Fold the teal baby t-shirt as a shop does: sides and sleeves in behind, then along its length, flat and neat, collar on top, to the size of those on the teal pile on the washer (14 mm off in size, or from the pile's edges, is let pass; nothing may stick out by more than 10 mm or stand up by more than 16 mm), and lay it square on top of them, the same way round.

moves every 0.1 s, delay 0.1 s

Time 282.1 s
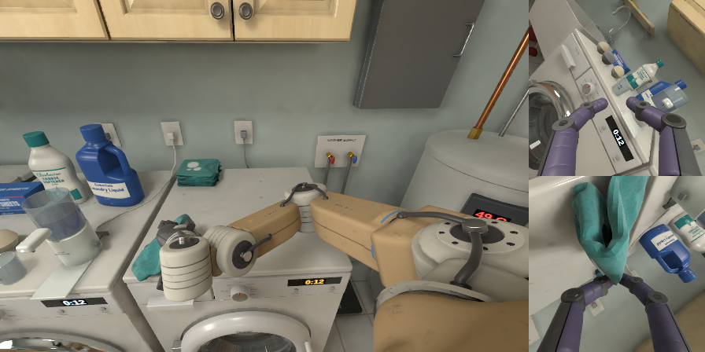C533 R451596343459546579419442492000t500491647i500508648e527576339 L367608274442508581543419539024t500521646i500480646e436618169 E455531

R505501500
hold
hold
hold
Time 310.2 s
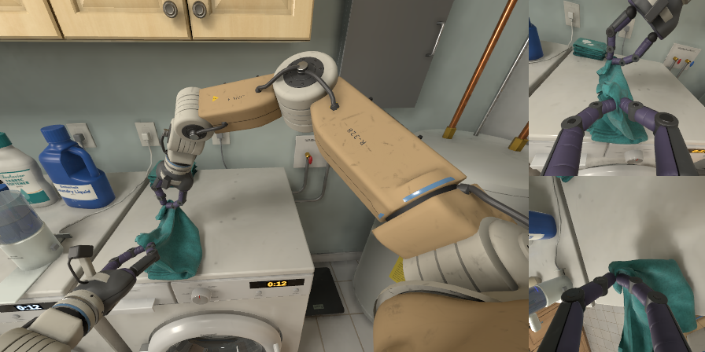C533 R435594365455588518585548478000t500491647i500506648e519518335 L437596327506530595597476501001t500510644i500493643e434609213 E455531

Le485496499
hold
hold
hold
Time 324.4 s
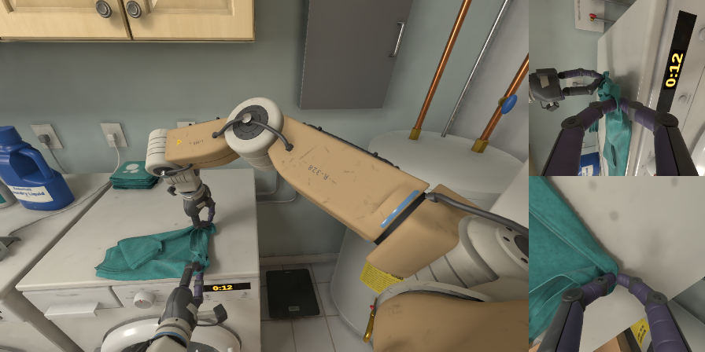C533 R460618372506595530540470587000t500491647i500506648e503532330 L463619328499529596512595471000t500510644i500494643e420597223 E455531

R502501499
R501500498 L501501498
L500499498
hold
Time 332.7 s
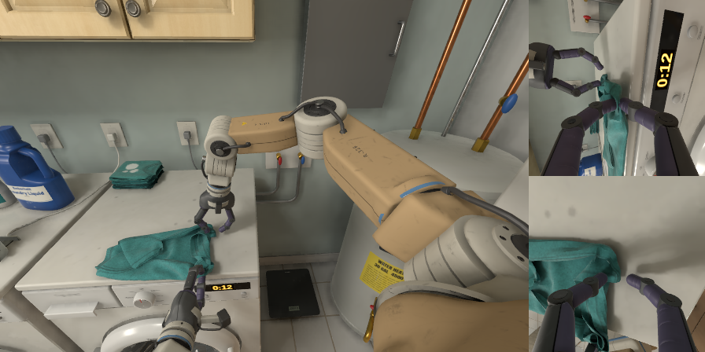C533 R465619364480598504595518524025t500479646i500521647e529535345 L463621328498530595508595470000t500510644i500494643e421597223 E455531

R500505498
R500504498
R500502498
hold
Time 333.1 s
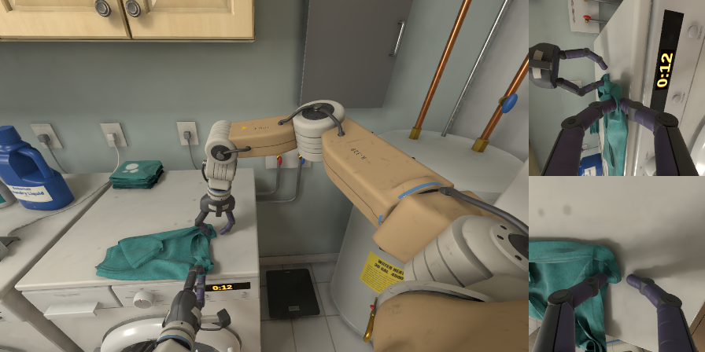C533 R465622364480598504595518524025t500479646i500521647e528536345 L463621328498530595508595470000t500510644i500494643e421597223 E455531

hold
hold
R499498498500501499500t500501500i500499500
Rt500505499i500493498
R498498498t500504500i500495500
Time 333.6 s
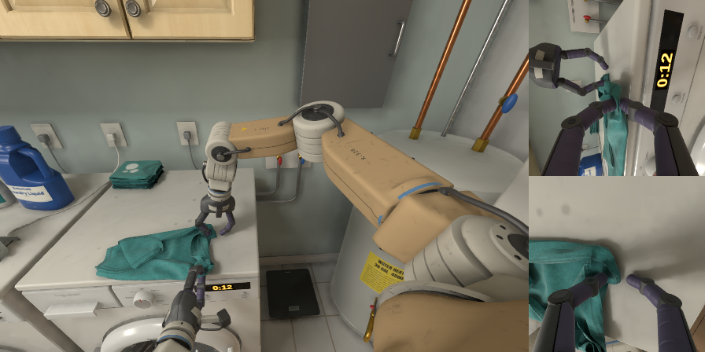C533 R465622364481598504596517523024t500480646i500520647e527536345 L463621328498530595508595470000t500510644i500494643e421597223 E455531

R498499498t500505499i500493498
R498499498t500502501i500498501
R498499498t500504499i500494498
R498498497t500503500i500498501
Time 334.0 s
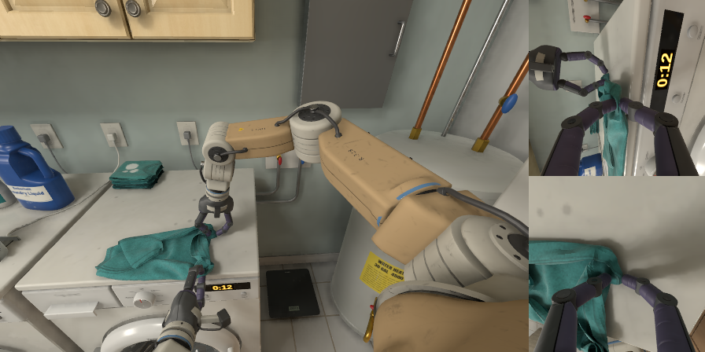C533 R464622364481598504596517523013t500485646i500514646e527536345 L463621328498530595508595470000t500510644i500494643e421597223 E455531

R498498497t500504500i500497501
R498499498t500503501
R498499498t500504500i500496500
Rt500505500i500495500
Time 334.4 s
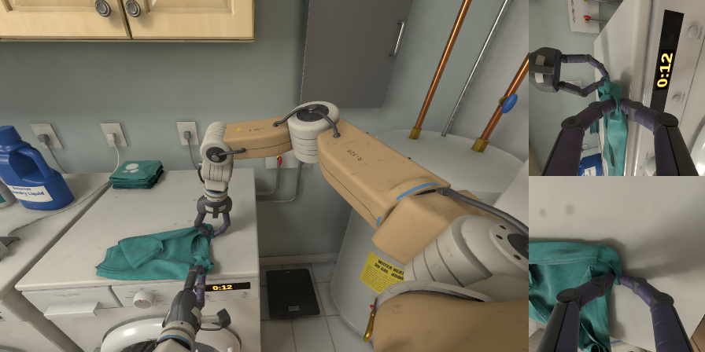C533 R463622363481598504596517523005t500489646i500511647e525537344 L463621328498530595508595470000t500510644i500494643e421597223 E455531

R499498498t500505500i500495500
Rt500505500i500495500
Rt500506499i500493499
R500499498t500507499i500492499
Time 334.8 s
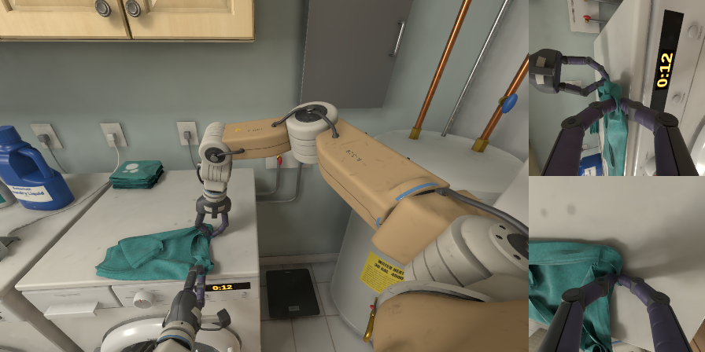C533 R463622363481598504596517523000t500493647i500509648e525537344 L463621328498530595508595470000t500510644i500494643e421597223 E455531

Rt500509496i500486494
Rt500518491i500475486
Rt500524486i500466479
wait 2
R501493499501499500500
R503488500501498501500
R503487500501496501500
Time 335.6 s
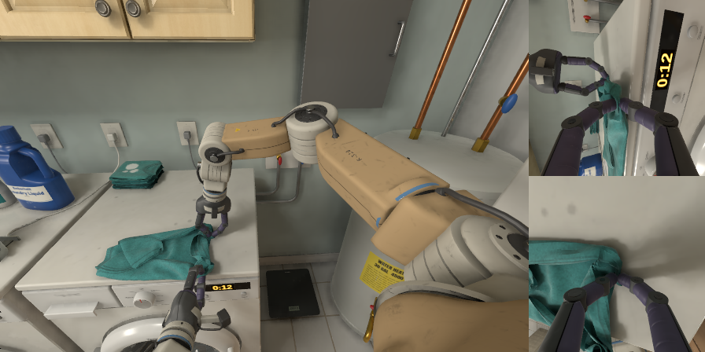C533 R463621363481598505596517523000t500493647i500508648e525536344 L463621328498530595508595470000t500510644i500494643e421597223 E455531

R504489500502495500500
R504491501502494500500
R503491501502494500500
R503492501502494500500
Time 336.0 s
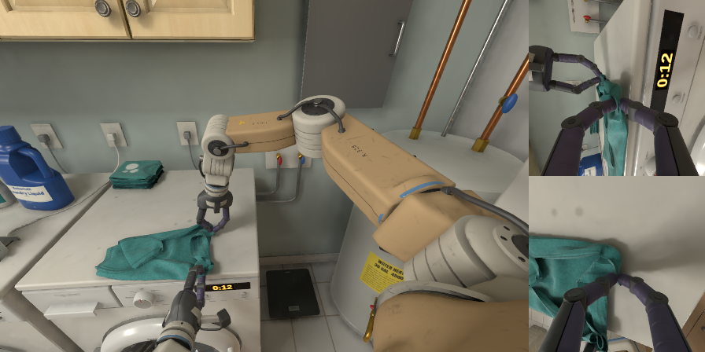C533 R464617364480598506593517531000t500493647i500508648e528533345 L463621328498530595508595470000t500510644i500494643e421597223 E455531

R503493500502493500500
R504494501501493500500
R504494501501494500500
R504496502502494500500
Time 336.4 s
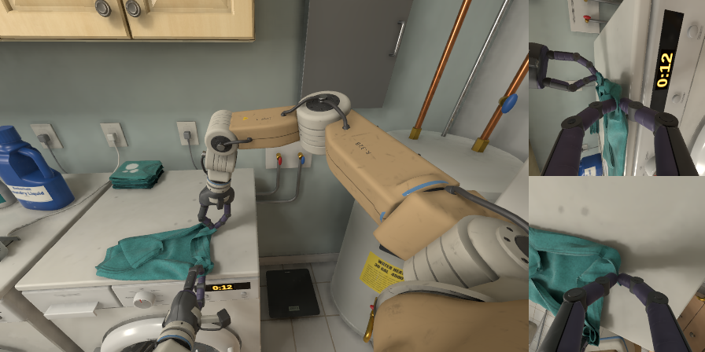C533 R465615365479598506590517541000t500493647i500508648e530532345 L463621328498530595508595470000t500510644i500494643e421597223 E455531

R503497501502494500500
R502498500501496500500
hold
hold
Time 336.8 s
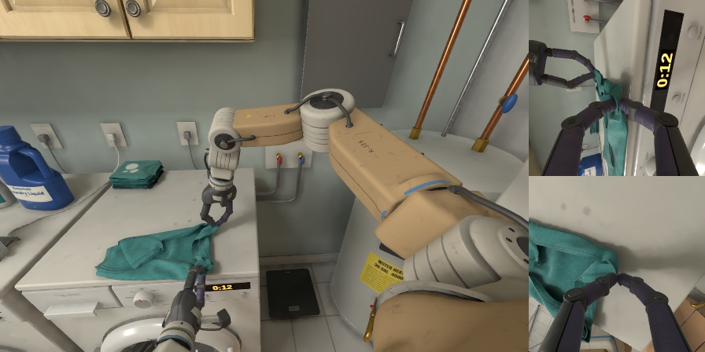C533 R466614366479598506587516547000t500493647i500508648e531531345 L463621328498530595508595470000t500510644i500494643e421597223 E455531

hold
R502496500502495500500
R503495501504490499500
R504495502505488499500
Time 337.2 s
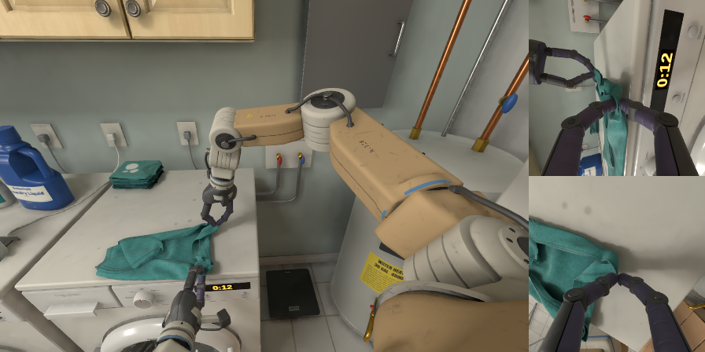C533 R467613367479597507584514553000t500493647i500508648e532530345 L463621328498530595508595470000t500510644i500494643e421597223 E455531

R504495502505489499500
R505496503505488500500
R504496503505488500500
R504496502505488499500
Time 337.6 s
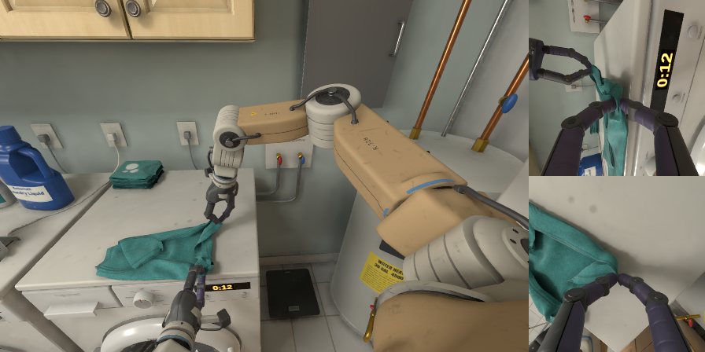C533 R469612369478597510573510567000t500493647i500508648e534529345 L463621328498530595508595470000t500510644i500494643e420597223 E455531

R504497502505489499500
R504498502505489499500
R504498503505488499500i500467480
R503498503505488500500
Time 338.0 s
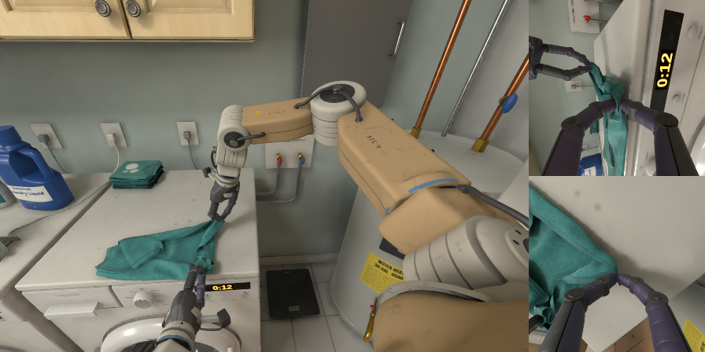C533 R470612370477596513561503579000t500493647i500508648e536528345 L463621328498530595508595470000t500510644i500494643e421597223 E455531

R503498503505488500500
R504499502505489500500
R504499502505489499500
R503500503505488499500
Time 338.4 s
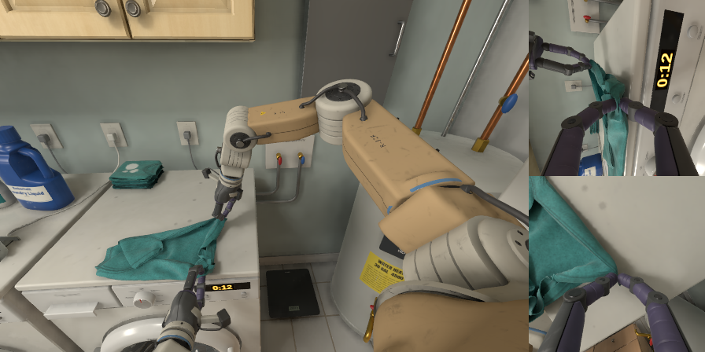C533 R471612372475596516547497588000t500493647i500508648e538528346 L463621328498530595508595470000t500510644i500494643e420597223 E455531

R503500503505488499500
R504501503505488500500
R504501503505488500500
R504501504505488500500
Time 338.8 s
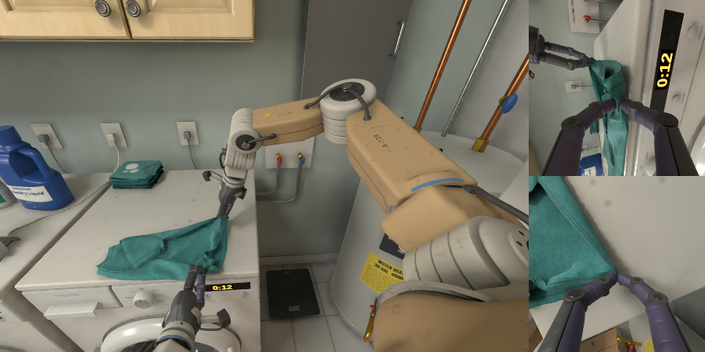C533 R473613374473595518533491594000t500493647i500508648e540528346 L463621328498530595508595470000t500510644i500494643e421597223 E455531

R502501503504490500500
R502500501503494500500
hold
R500498498500499500500
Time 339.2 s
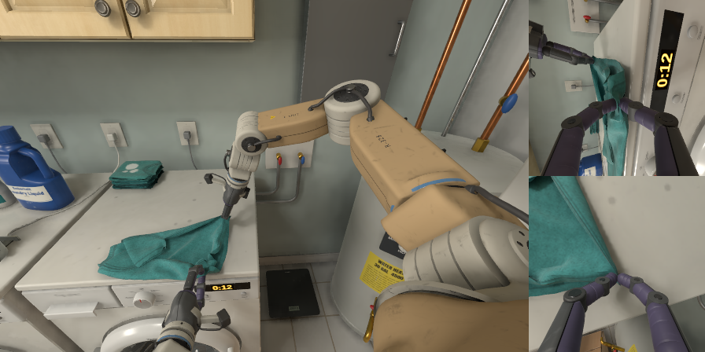C533 R474614375471594520521486597000t500493647i500508648e543528346 L463621328498530595508595470000t500510644i500494643e420597223 E455531

hold
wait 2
L500497498t500486493i500518491
L500495498t500495497i500506497
L499495498t500504501i500493502
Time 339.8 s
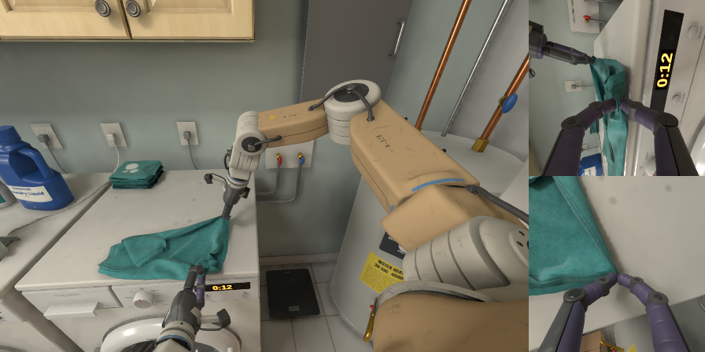C533 R473614375471594519521487597000t500493647i500508648e542528346 L463621328498530595508595470000t500510644i500494643e420597223 E455531

L500496498t500509501i500487503
L500497496t500511502i500485504
L500498495i500489502
L500500493
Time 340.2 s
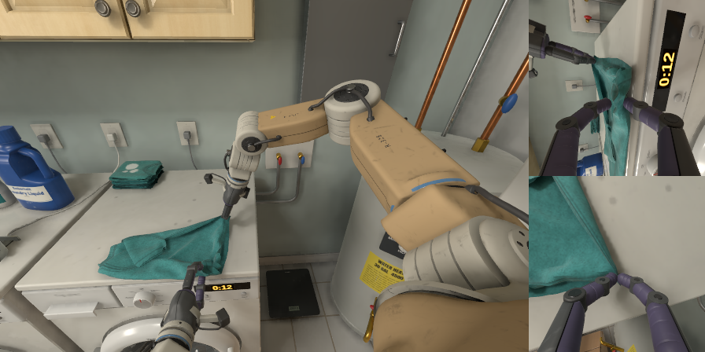C533 R473614375471594519521487597000t500493647i500508648e542528346 L463619328498530595508595470019t500519646i500483646e420597223 E455531

L500501491t500502500
L500501488
L500498485
L500493479498499496500e490499491
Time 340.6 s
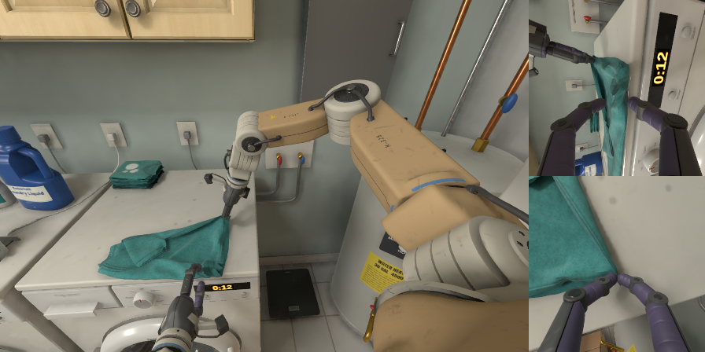C533 R473614375471594519521487597000t500493647i500508648e542528346 L463620324498530595508595470029t500523646i500477647e418598220 E455531

L501488474495498491500e487500489
L500485476494498488500e488501487
L500485482493498487500
L500484488493497487500
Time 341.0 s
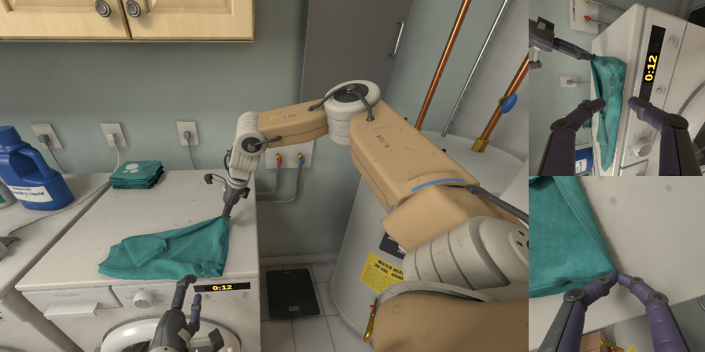C533 R473614375471594519521487597000t500493647i500508648e542528346 L463616315501537593521591464029t500523646i500477647e413599215 E455531

L501484492493497487500
L501483496494498488500
L499483497494498489500
L499489497496499493500
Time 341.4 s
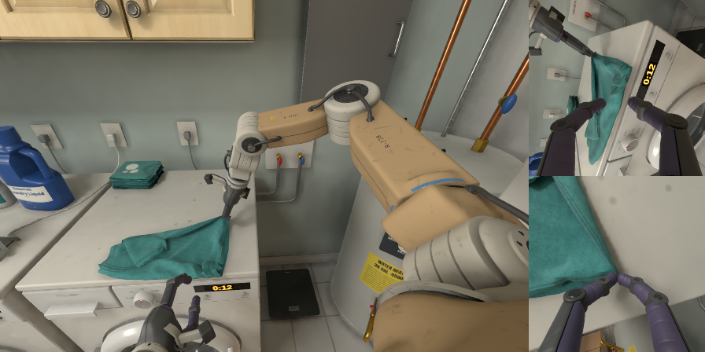C533 R473614375471594519521487597000t500493647i500508648e542528346 L463611313504545589536583457029t500523646i500477647e416602212 E455531

hold
hold
L500498499
hold
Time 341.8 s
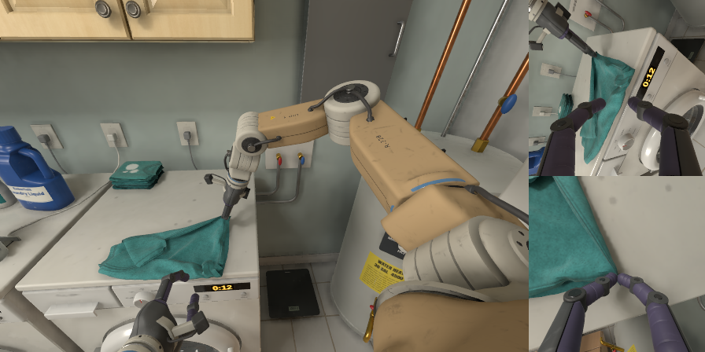C533 R473614375471594519521487597000t500493647i500508648e542528346 L463609312506548588542579454029t500523646i500477647e420606211 E455531

hold
R501497496499500499500
R503495494498501499500
R503494493497501499500
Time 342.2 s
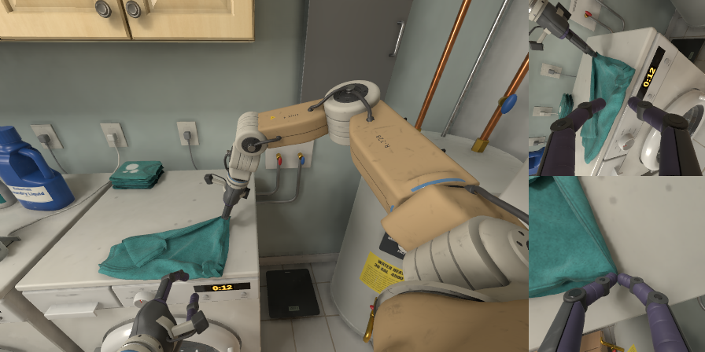C533 R474614375472594518521487597000t500493647i500508648e542528346 L463608312506548588542579454029t500523646i500477647e421606211 E455531

R503495493497501499500
R502495492497501499500
R502496492497501500500
R502497492496501500500
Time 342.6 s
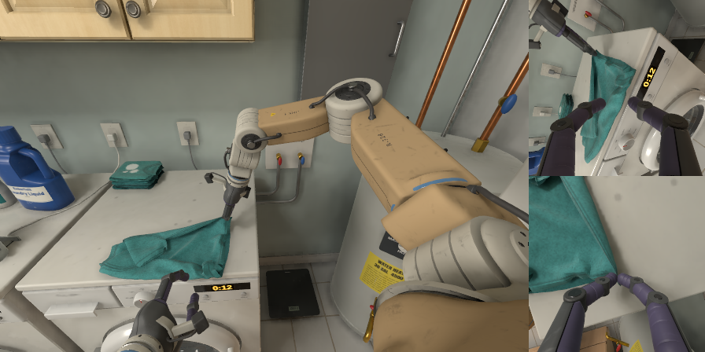C533 R475612372473595514522492597000t500493647i500508648e543527346 L463608312506548588541579454029t500523646i500477647e421606211 E455531

R502497491496500499500
R501497490497500499500
R501497490497501499500
R501498490496501499500
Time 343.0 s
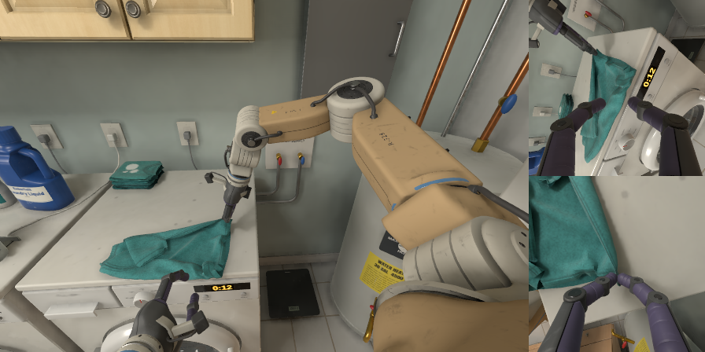C533 R475612369474596510523496597000t500493647i500508648e543527346 L463608312506548588541579454029t500523646i500477647e421606211 E455531

R501498491496501499500
R501499491497500500500
R501499490497500500500
R502499490497501499500
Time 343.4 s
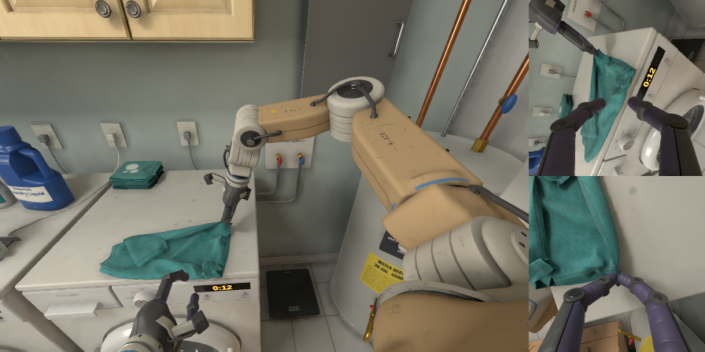C533 R476612366475597506524501597000t500493647i500508648e543527346 L463609312506548588541579454029t500523646i500477647e421606211 E455531

R502500490496501499500
R501502490496501499500
R501503491497501499500e497501500
R501503491497500500500e498501500
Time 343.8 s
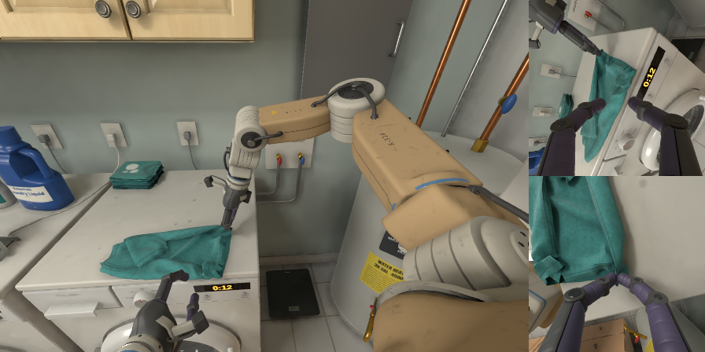C533 R476613362476597500525506597000t500493647i500508648e543527346 L463608312506548588541579454029t500523646i500477647e421606211 E455531

R501503491497500500500e497502500
R501504491497501500500
R500504492497501499500
R501505493
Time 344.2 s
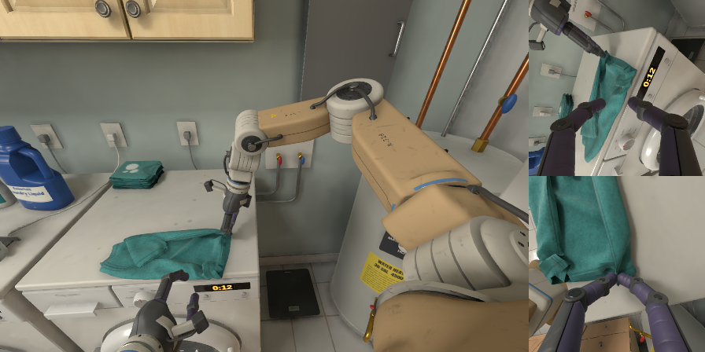C533 R476615358476597496526510596000t500493647i500508648e543528346 L463608312506548588541579454029t500523646i500477647e421606211 E455531

R501506493498500500500
R501506493498500500500
R501506494498500500500
hold
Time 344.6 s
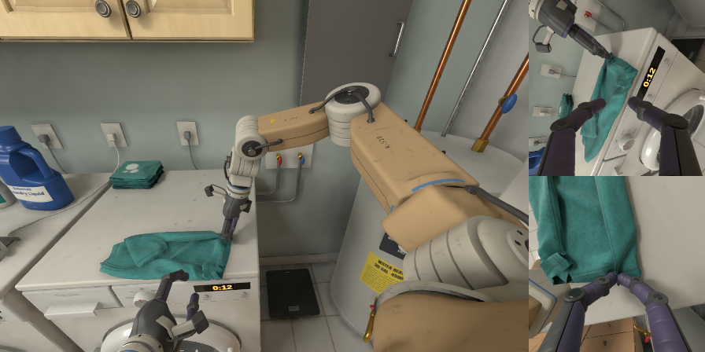C533 R477618356477597494527513596000t500493647i500508648e543529347 L463608312506548588541579454029t500523646i500477647e421606211 E455531

hold
hold
R500498495500501500500
R500499493
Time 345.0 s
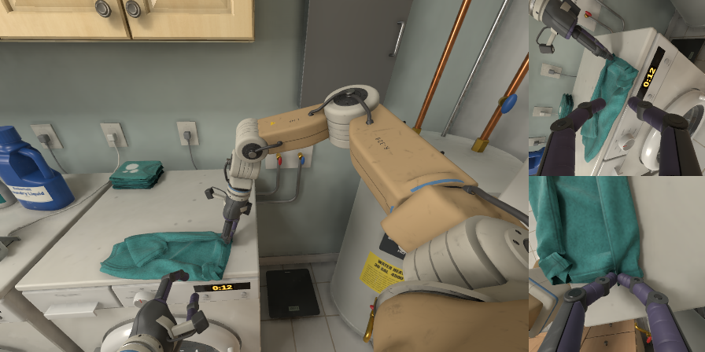C533 R477619356476597493527514595000t500493647i500508648e543530347 L463608312506548588541579454029t500523646i500477647e421606211 E455531

R500499493
R500499493
R500501494
R500502495t500523487i500468481
